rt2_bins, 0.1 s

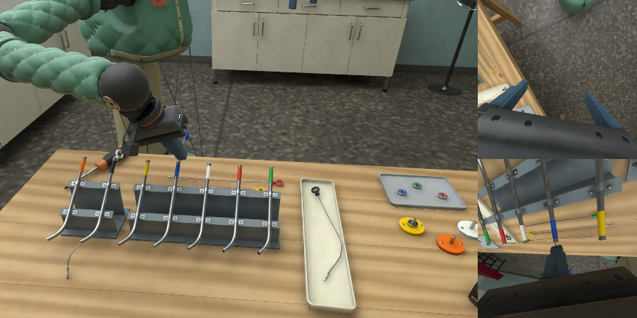R 844 -609 134, 12 48 -87, -83 -42 -35, 0. L 814 -66 384, 0 0 -100, 0 100 0, 110. Camera 1365 -1078 568, -51 67 -54, 79 62 2

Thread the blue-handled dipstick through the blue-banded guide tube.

0 128 127 128 128 128 128 255 128 128 128 128 128 128 0
